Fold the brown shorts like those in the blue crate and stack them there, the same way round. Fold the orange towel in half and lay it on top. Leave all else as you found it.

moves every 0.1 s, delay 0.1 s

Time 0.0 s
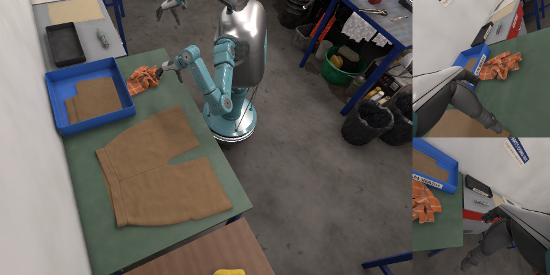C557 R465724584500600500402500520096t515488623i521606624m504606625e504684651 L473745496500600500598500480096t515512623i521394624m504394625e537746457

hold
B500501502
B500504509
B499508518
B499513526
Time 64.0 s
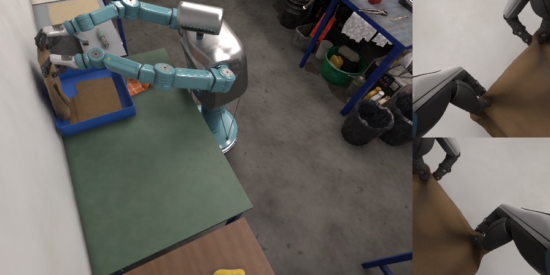C557 R330710497432566468450427453003t516532625i522549625m507550626e415709583 L349710456432566468566574512003t516467624i521450626m509450626e469708460

R513520507502500495500 L515519502502499496500
R516520508502501495500 L518519504502500495500
R516519508503501495500 L518518504502500494500
R515517508503500494500 L516517503503500494500
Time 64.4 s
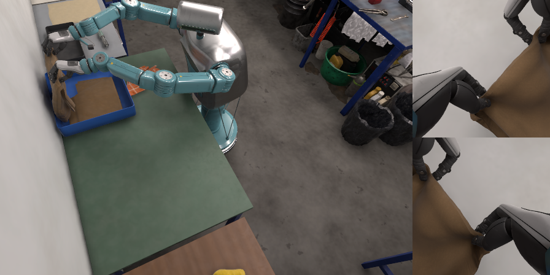C557 R335719498436571470446431452003t516532625i522549625m507550626e414712588 L354719457436571470570570514003t516468624i521450626m509450626e471710452

R514516508503500494500 L515516503503500494500
R513516507503500494500 L515516503502499495500
R513515507503500495500e501498510 L515515503502499495500
R512514507502500495500e501498510 L514514503502500495500
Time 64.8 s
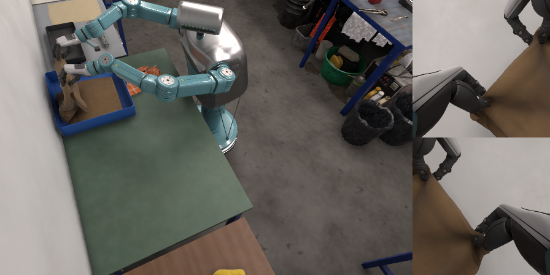C557 R341726501442577472441437449003t516532625i522549625m507550626e414713593 L360726460442576473575564516003t516468624i521450625m509450626e474711447

R512512507502501495500 L513512503502500495500
R510513507502501495500 L512512503502500495500
R510511506502500496500 L511510502502500495500e504498494
R509510506502500496500 L511509502501500496500e503498495
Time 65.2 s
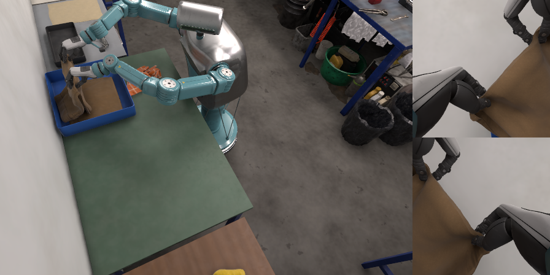C557 R346731503447581475437443448003t516532625i522549625m507550626e414712596 L366732462447581475579558518003t516468624i521450625m508450626e476711443

R508508505502500497500 L510508501501499497500e504498495
R505506504 L506506500501499498500m497512493
hold
L501500498500500499500
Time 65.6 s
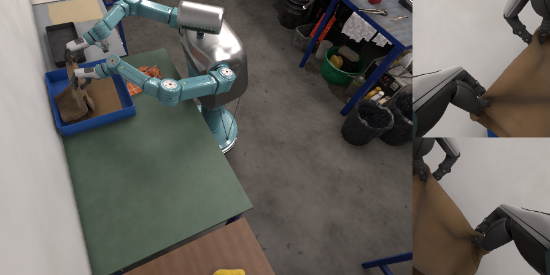C557 R350735505450583476435446446003t516532625i522549625m507550625e414713598 L369735463450583477582554519003t516468624i521450625m507450626e477711442

Lt503465484m503512493
L501499498
hold
Lm499513493
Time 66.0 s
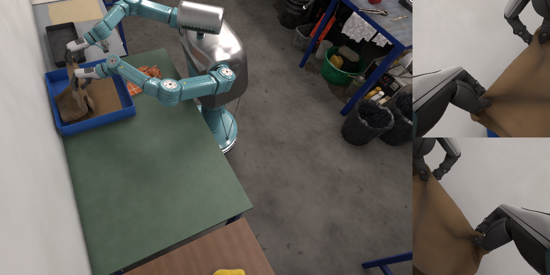C557 R350735505451584476435446446003t516532625i522549625m507550625e414713598 L369735463451584477582554519003t516468625i521450625m506450626e477711442

hold
hold
hold
hold
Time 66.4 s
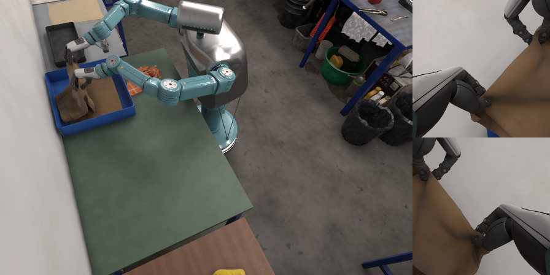C557 R350735505451584476435446446003t516532625i522549625m507550625e414713598 L369735463451584477582554519003t516468625i521450625m504451626e477711442

R502503503501501498500 L504503499500500499500
R506506504502501497500 L507506501501500497500
R509509505502500496500 L510509502502499496500
R510510506502500495500 L511510502502499495500
R511512507503500495500 L513512503502500494500
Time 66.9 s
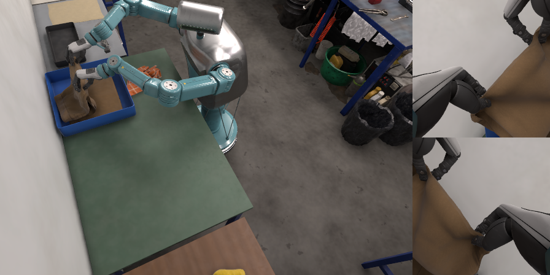C557 R352737506454586478433450445003t516532625i522549625m507550625e414713599 L372737464453586478584551520003t516468625i521450625m504451626e477711441

R512513506503500494500 L514513503503500494500
R513514507503500494500m498488494 L515514503503500494500
R514515507504500493500 L515514503503500493500
R514516508504500493500 L515515504503500493500
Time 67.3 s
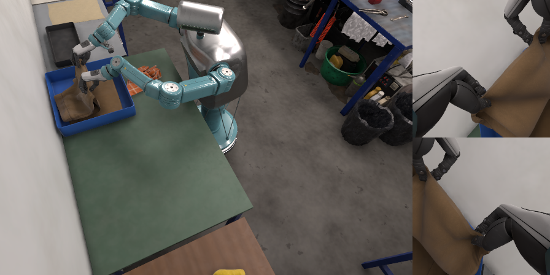C557 R358743508460590481429457444003t516532625i522549625m506550625e414713602 L377743467460590482587543522003t516468625i521450625m504451626e479712439

R514516508504501493500t504536484e501498505 L516516504503499492500e503499496
R515517508504501493500m503489494e501499505 L516517504503499492500e503499496
R515517507504500492500e501500505 L516516504503500492500
R516518507503500492500t503537484e501502506 L517517504503500492500
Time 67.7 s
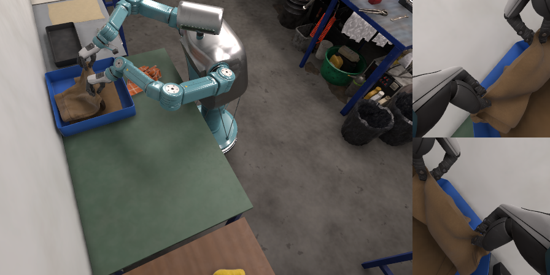C557 R364749511469594486426467442002t516531625i522548625m502548625e414713603 L384750469469594486591533524003t516468625i521451625m504451626e479712437

R516518507503500493500 L517518504503500492500
R515519508504500493500 L517518504503500493500
R514519507504500492500 L516518504503500493500
R514518507504500493500 L515517503503499492500
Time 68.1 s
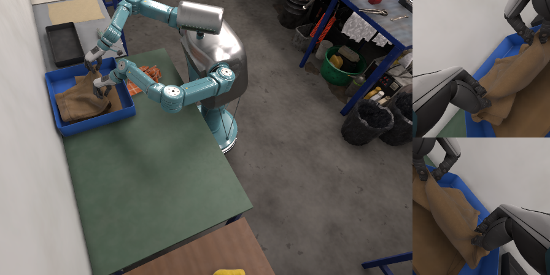C557 R371757513479597490423477440002t516531625i522548625m502547625e415714605 L391757472479597490594523525003t516468625i521451625m504451626e481714435

R514517507504500493500 L514517503503499493500
R513516507503500494500 L514516503502500493500
R512516506503500494500 L513516503502500494500
R511515506503500495500 L512515503502500495500
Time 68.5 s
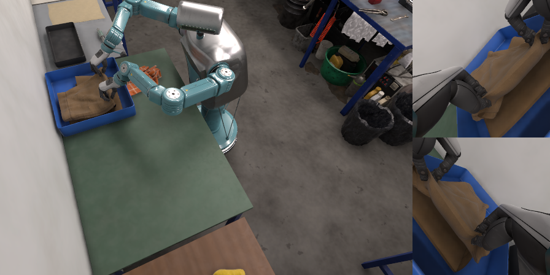C557 R377764516488599494421487440002t516531625i522548625m502547625e415716606 L397764474488599494596513526003t516468625i521451625m504451626e481717434

R510514506502501496500 L511514502502500496500t503464484
R508512506502501497500 L510512502501500496500
R507511506502500497500 L508511502501500496500e501501499
R504507504 L505507500
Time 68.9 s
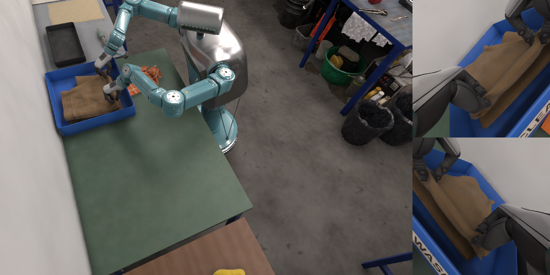C557 R382769518494600497420493440002t516531625i522548625m502547625e414718607 L401769476493600497596507526003t516469625i521451625m504451626e481719433

L503503499
hold
R500501502
hold
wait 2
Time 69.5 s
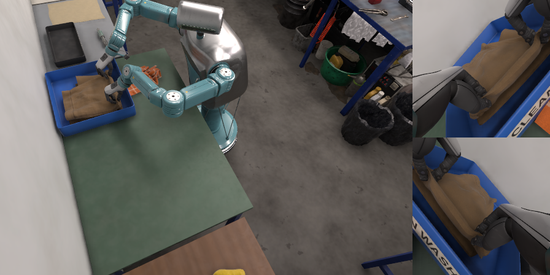C557 R383771518495600497421495440002t516531625i522548625m502547625e415718607 L402771477495600498596506526003t516469625i521451625m504451626e481719433

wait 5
R500501501 L501501499
Rt502532487i497484492m502494496 L500501499t502470488i498517491m501507495
Rt500513495i499503500m501507499 L500501499500500499500t500487495i500500498m500493499
R500501500501500499500t499496499i500517501m500521501 Lt499505499i500482500m500483500
Rt499490499i500521500m501518500 Lt499510500i500479500m499478501
Rt499487500i499522499m502517500 L500501500t498514500i499480499m500481499
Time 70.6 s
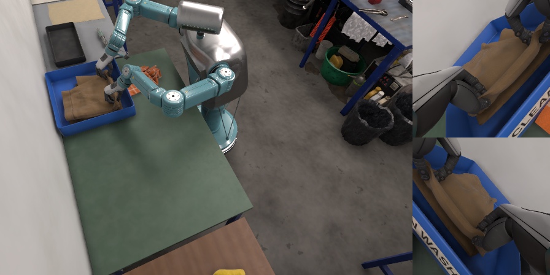C557 R383771518496600498420496440012t516532624i522558626m502560625e415718607 L402771477495600498596505526012t516468624i521442625m504441625e481719433

Ri499512499 L500500502501500499500i500489500m500490500
R501500499500500499500t500497500i499503499 Lt500503500i500497500m500498500
Ri500498500
R500499499t500501500 L500499501
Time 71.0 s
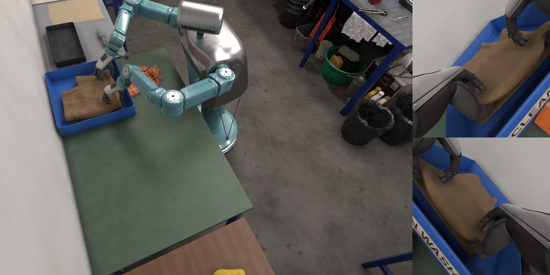C557 R383771518497600498420496440037t515521624i521573625m504572625e414718607 L402771477496600499596504526037t515480624i521427625m504427625e481719433

R500497500 L500497501500500499500t500495500
R501495500501500499500t500504500 L500495501t501492499i500503499m500502499
R501492500501500498500t500508499i500497499m500498500e501491499 L501492500501500498500
R501489500t500500501i500500501m500499500 L501489500t500502500i500500501m500500499
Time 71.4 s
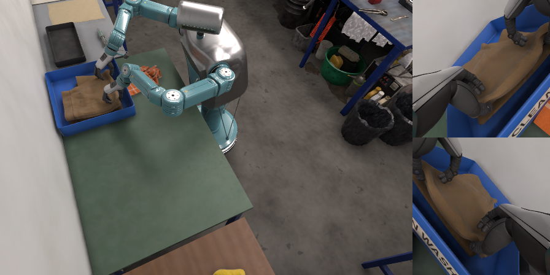C557 R383769518498600499420498440034t515523624i521572625m504572625e414718606 L402769477498600499596503526030t515474624i521429625m504429625e481718434

R501486500501500499500t500498500i500501500 L501486500i500499501m500499501
R500484501501500499500i500501500 L501484501500500499500m500499501
R500483500500500499500 L501483500
R500482501500500499500 L500482499
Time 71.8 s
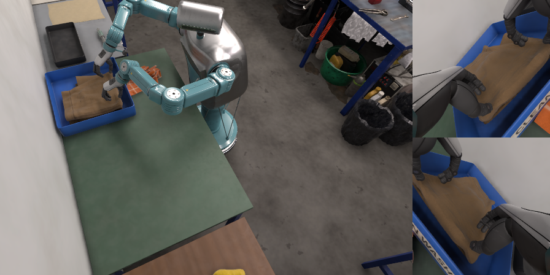C557 R384763518499600500420499440034t515523624i521571625m505571625e415714606 L403763478499600500596501526034t515477624i521429625m504428626e481716434

R500480500 L500479499
R499477500 L500477499e502486502
R499474501 L501475500
R499472501 L500472499
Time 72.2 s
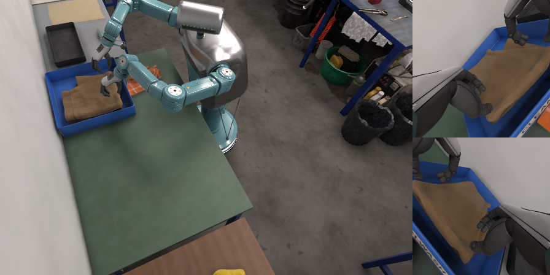C557 R383754518500600500420500440034t515522624i521571625m505571625e416711606 L403754477499600500596501526034t515477624i521429625m504429626e482711435

R499470500 L500470499
R498471500 L500471498
R499481500 L500481499
R500493501 L500493500
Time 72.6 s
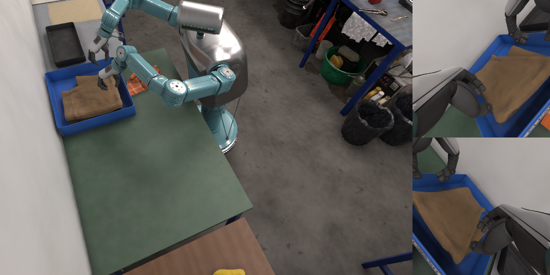C557 R383742519500600500420500440034t515522624i521571625m505571625e417706605 L403742477499600500596501526034t515477624i521429625m504429626e482706436

hold
hold
B500501499
B497505493
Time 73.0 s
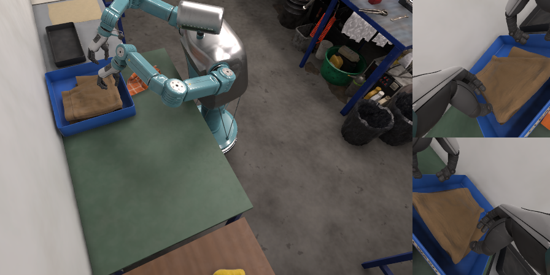C557 R383742519500600500420500440034t515522624i521571625m505571625e417705605 L403742477500600500596500526034t515477624i521429625m504429626e482705436

B493513481
B488522467
B484530454
B481537443
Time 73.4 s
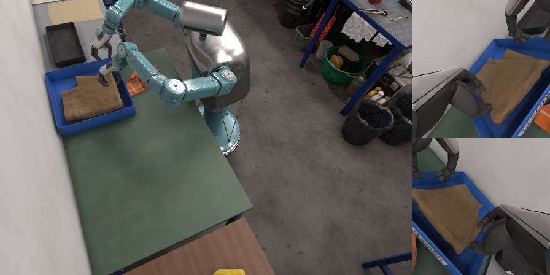C557 R387742526500600500416500446034t515522624i521571625m505571625e425705608 L404742482500600500598500519034t515477624i521429625m504429626e481705436

B479543435
R500500499 B477547430
B476549428
B476548428
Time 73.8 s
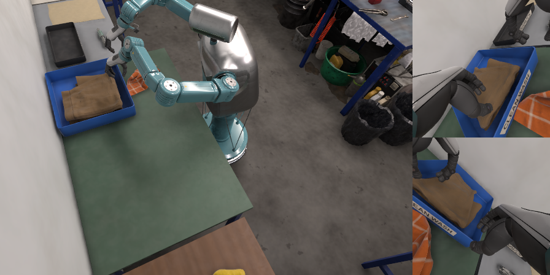C557 R402742543500600500407500463034t515522624i521571625m505571625e454705616 L410742497500600500600500499034t515477624i521429625m504429626e476705437

B477546430
B479542436
B482537444
B485530455
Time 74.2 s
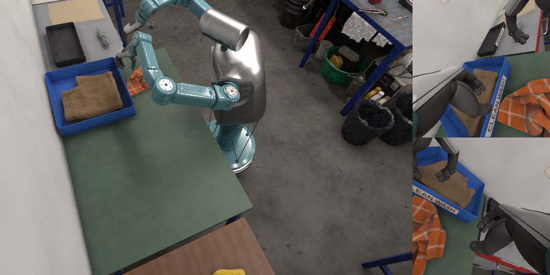C557 R421742557500600500401500483034t515522624i521571625m505571625e487706618 L419742511499600500598500479034t515477624i521429625m504429626e471705438

B489522467
B493512480
hold
L499501501500500499500
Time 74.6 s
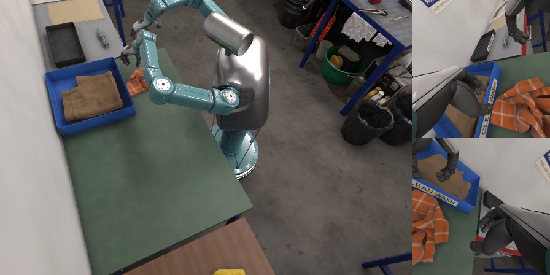C557 R429742562500600500400500492034t515522624i521571625m505571625e504705616 L423742516499600500595501470034t515477624i521429625m504429626e468705439

hold
L500500500
hold
hold
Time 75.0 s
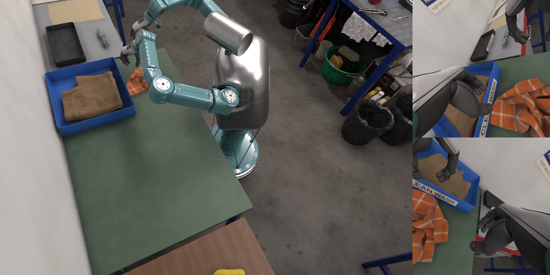C557 R429742562500600500400500492034t515522624i521571625m505571625e504705616 L423742516500600500595500470034t515477624i521429625m504429626e468705439

hold
R501502496500503500500t500503500i500497500m500497500 L500502497500503500500t500497501i500503500m500503500
R501503493500506500500t500505499i500498500m500499500 L500504493500507500500t500496499i500503499m500502499
R502505490500508500500t500501500i500499500 L500506490500509500500t500498500i500502500m500502500
R502506489500509500500t500504500i500498500m500499500 L500506489500510500500t500496499i500503499m500502499
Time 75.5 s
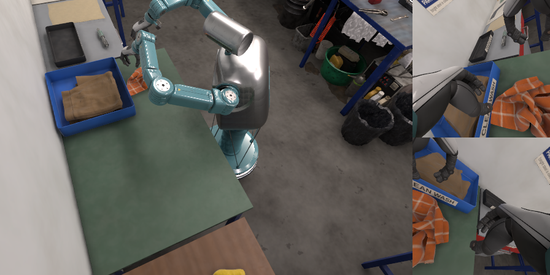C557 R429742561500600500400500496030t515524624i521569625m505569625e503705615 L423743515500600500594500466030t515476624i521431625m504430625e468706437

R502507489500510500500t501511498i500493499m500496499 L501508490500512500500t501491498i500506499m500503499
R502509488500511500500t500500501i500500501m499500500 L500509489500513500500t500501500i500501500m500501500
R502510488500512500500t500506499i500496499m500498500 L500511489500513500500t500497500i500502500m500501500
R502511488500513500500t499494501i500503501m500501501 L499512489500514500500t499505502i500496501m500499501
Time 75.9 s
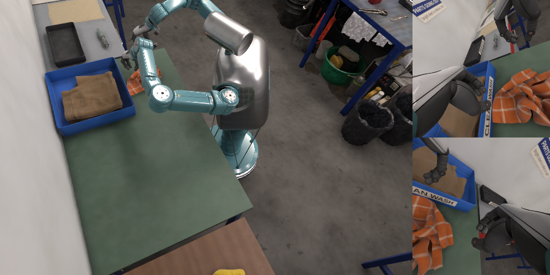C557 R430745556500600500401500511020t516531623i521565625m504567624e500704611 L423746510500600500587500451020t516469623i521436624m504433624e469710430

R502512489500514500500 L499514490500515500500
R502514489500514500500 L499515490500515500500
R502515490500514500500 L499516491500515500500t500502500
R502516491501514500500e490498483 L499517491500515499500
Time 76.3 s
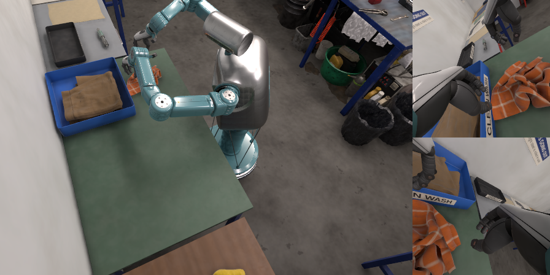C557 R431750551500600499405500530027t515526624i521568626m504568625e496704606 L423751506499600500575500433027t515474625i521432625m504432625e469716424

R501517491500512500500e491500485 L498518492500514499500
R501518491500510500500 L498521493500512500500
R501521493500509499500 L498523494500510500500e502512493
R501522494500509500500 L498524495500509500500e501512495
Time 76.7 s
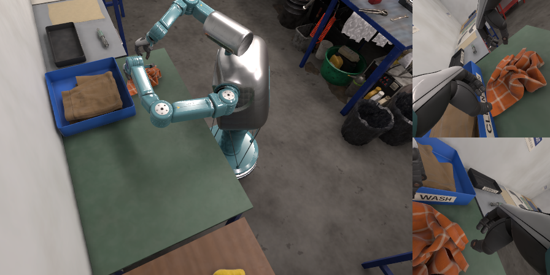C557 R432758547500600500412500547027t515526624i521568626m504568625e492705599 L423759503500600500559500420028t515475625i521432625m504432625e470722420

R501521495500509500500 L498523496500509500500e501512497
R501520497500507500500 L499522498500508500500
R500517498500504500500 L499518499500505500500
R500516500500502500500 L500517499500503500500
